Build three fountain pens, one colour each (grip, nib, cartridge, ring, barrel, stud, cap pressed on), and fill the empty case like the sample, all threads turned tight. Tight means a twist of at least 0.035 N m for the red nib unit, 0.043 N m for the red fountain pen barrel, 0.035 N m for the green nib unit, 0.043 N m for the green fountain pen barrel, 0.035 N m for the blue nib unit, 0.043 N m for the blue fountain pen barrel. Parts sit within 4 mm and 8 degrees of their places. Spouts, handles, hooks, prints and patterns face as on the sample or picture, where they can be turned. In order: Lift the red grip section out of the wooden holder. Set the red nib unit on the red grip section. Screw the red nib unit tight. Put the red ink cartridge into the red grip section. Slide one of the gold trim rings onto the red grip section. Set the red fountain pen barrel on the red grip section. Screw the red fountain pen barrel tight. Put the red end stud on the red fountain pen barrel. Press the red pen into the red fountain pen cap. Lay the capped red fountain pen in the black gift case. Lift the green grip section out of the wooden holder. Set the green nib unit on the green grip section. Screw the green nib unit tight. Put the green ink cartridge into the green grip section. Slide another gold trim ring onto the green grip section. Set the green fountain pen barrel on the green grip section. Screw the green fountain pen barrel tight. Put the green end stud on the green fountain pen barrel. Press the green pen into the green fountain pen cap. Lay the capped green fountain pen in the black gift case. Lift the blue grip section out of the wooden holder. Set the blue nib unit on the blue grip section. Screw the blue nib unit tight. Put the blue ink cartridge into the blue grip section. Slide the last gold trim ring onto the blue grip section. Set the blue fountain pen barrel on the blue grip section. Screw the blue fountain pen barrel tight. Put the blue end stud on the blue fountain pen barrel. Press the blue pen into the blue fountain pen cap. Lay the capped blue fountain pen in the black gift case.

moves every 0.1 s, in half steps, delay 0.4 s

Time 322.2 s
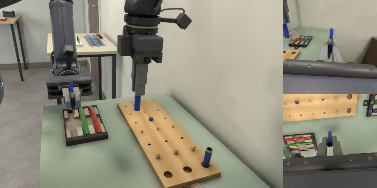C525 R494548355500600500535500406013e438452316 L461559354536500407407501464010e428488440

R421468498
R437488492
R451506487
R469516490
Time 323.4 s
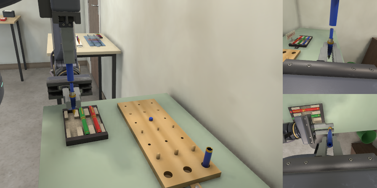C525 R459535357500600500535500406013e411440307 L461559354536500407407501464010e428488440

R497518501
R497524501
R497528501
R497524501
R497514501501506498500
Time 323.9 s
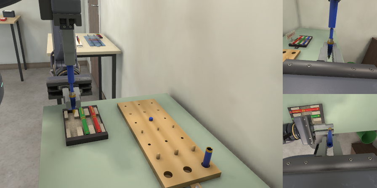C525 R459536357499600500535500406013e412440307 L461559354536500407407501464010e428488440

R498506499501542498500
R497502501500582500500
R497500501500600500500
R497500501500604500500
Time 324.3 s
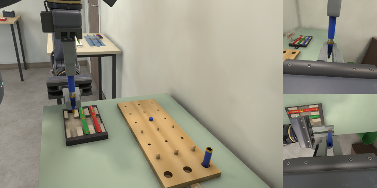C525 R459542357499600500535500406013e415441308 L461559354536500407407501464010e428488440

R498500499500602500500
R497502501500604500500
R497502501500606500500
R497502501500604500500
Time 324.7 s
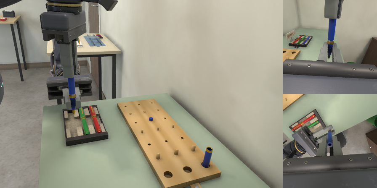C525 R459543357500600500485500401013e415441309 L461560354536500407407500464010e428489440

R498500499500602500500
R498500499500604500500
R497502501500604500500
R497502501500600500500
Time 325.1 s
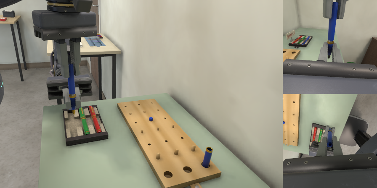C525 R459543357500600500419500441013e414440311 L461560354536500407407500464010e428489440

R497502501500560500500
R497502501500522500500
hold
hold
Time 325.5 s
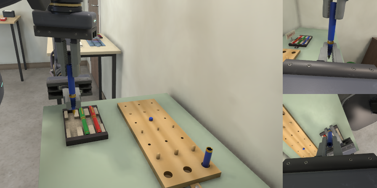C525 R459543357500600500401500514013e413439312 L461559354536500407407500464010e428488440

R497500501500500500510
R497500501500500500506
hold
R497502501
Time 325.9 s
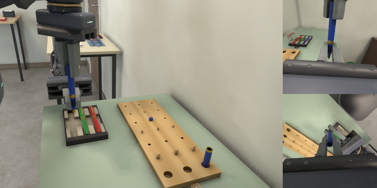C525 R459543357500600500409500540013e413439313 L461559354536500407407500464010e428488440

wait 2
R497498501500492500500
R497498501500450500500
R498498499500406500500
R498498499500388500500
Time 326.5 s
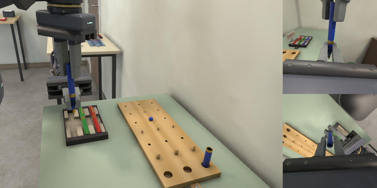C525 R459543357500600500409500540019e413439313 L461559354536500407407501464010e428488440

R497496501500384500500
R497496501500382500500
R498498499500382500500
R498498499500384500500
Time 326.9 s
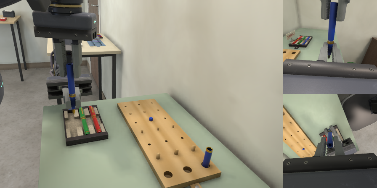C525 R459543357500600500400500494019e413440312 L461559354536500407407501464010e428488440

R497498501500382500500
R497498501501382498500
R497498501500382500500e510506489
R497498501500382500500
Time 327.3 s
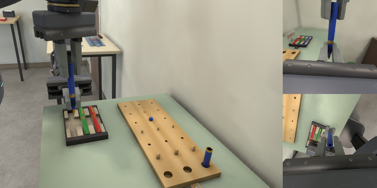C525 R459543357500600500442500418019e414440311 L461559354536500407407501464010e428488440

R500498500500382500500
R497498501500380500500
R497498501500384500500
R497498501500382500500
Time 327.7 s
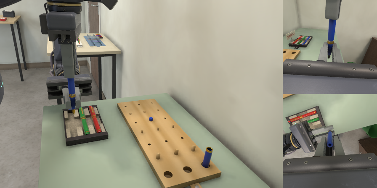C525 R459543357500600500527500404019e415441309 L461559354536500407407501464010e428488440

R497498501500382500500
R498498499501382498500
R498498499501382498500
R497498501500380500500
